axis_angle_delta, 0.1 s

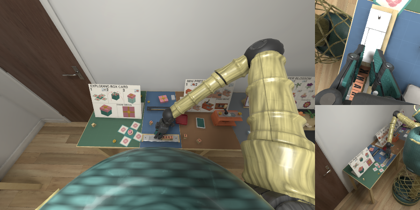R 439 4 66, -17 30 -94, 98 0 -17, 21. Base. Camera 126 1 819, 62 1 -78, 2 -100 0

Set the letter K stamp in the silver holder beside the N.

position: 0.0 -0.3 -0.3; rotation: -1.00 -0.04 -0.03 0.2; gripper: 1.7
base: 0.0 0.0 0.0
